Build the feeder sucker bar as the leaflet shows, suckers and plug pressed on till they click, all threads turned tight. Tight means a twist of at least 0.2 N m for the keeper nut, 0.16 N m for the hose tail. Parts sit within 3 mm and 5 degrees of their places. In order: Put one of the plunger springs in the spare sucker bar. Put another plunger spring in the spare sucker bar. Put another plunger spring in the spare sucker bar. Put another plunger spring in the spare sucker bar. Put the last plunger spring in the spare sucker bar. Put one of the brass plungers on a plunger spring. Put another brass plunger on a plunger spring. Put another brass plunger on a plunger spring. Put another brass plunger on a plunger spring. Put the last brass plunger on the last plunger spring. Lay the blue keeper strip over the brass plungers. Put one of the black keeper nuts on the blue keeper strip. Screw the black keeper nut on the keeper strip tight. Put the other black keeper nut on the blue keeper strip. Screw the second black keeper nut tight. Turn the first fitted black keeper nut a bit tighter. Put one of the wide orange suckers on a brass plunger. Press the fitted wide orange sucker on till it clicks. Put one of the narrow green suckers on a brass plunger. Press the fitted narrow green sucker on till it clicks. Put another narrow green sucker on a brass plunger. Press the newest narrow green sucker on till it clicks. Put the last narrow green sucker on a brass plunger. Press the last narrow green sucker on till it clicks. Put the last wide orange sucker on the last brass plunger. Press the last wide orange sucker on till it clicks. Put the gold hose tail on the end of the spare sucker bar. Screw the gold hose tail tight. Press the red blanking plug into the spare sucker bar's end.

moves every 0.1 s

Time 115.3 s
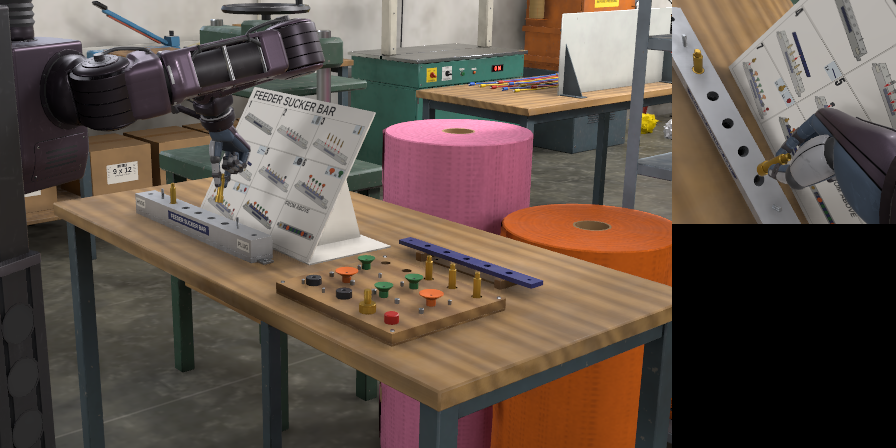C515 R443604712487597477548526584001t512530605i513550605m506537556r492535550l482534545e481535653

R464500545498500501500
R464503544499500501500
R465508542
R472514533
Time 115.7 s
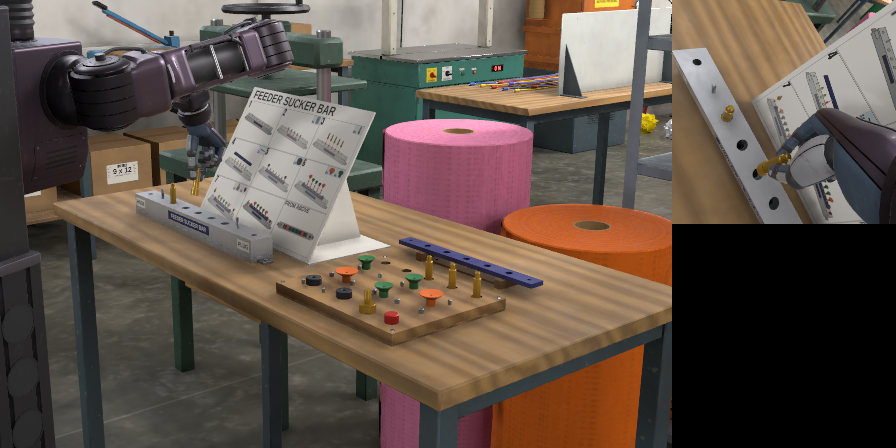C515 R429605730485596475548529583001t512530605i513550605m506537556r492535550l482534545e467538671

R482520520
R492518508
R497510502
hold
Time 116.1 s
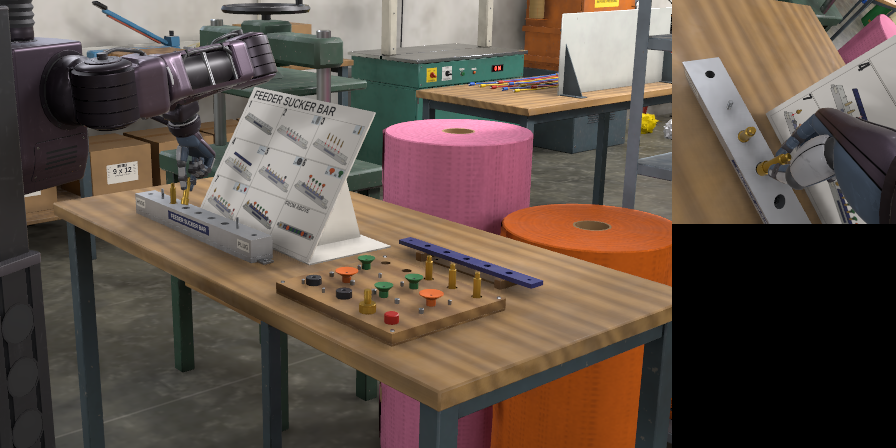C515 R424612735485596475548529583001t512530605i513550605m506537556r492535550l482534545e461543676

hold
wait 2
R500500499
R500499498
R500499498
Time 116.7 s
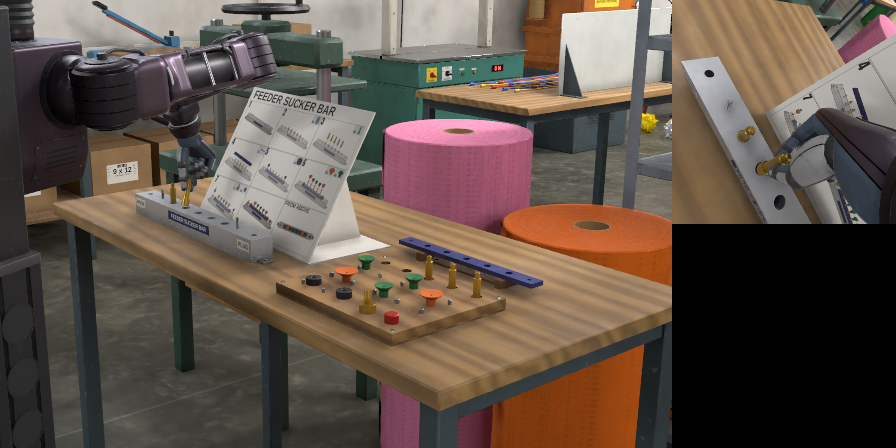C515 R425612735485596475548529583001t512530605i513550605m506537556r492535550l482534545e462543676

hold
hold
hold
R498502499
R498503498
